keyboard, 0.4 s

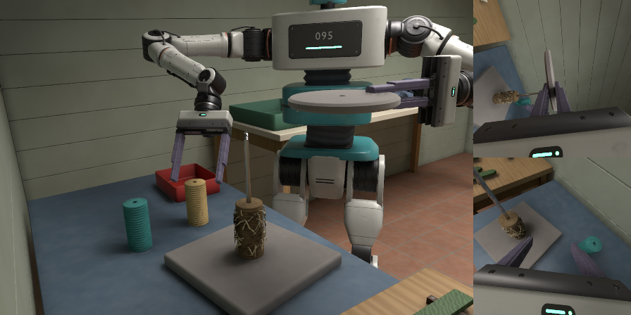R -109 287 825, -15 79 -60, -97 0 25, 100. L 245 98 676, -96 0 -28, 0 -100 0, 16. Base. Camera 461, -1 28 96, 100 5 0

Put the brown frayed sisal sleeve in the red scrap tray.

R> d82 r2 s37 q12 L> x9
